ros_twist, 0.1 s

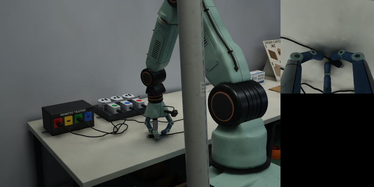R 363 -49 5, -4 -11 -99, 31 94 -12, 21, tips 0 -18 132, 16 9 133, -16 9 133. Base. Camera -528 681 525, 78 -56 -29, -58 -82 1

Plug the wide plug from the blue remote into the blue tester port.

twist: {linear: {x: 0.001, y: 0.000, z: -0.008}, angular: {x: 0.00, y: 0.00, z: 0.00}}
gripper: {position: 0.021}
thumb: {thumb_x: 0.000, thumb_y: 0.000, thumb_z: 0.000}
index: {index_x: 0.000, index_y: 0.000, index_z: 0.000}
middle: {middle_x: 0.000, middle_y: 0.000, middle_z: 0.000}
cmd_vel: {linear: {x: 0.000, y: 0.000}, angular: {z: 0.00}}
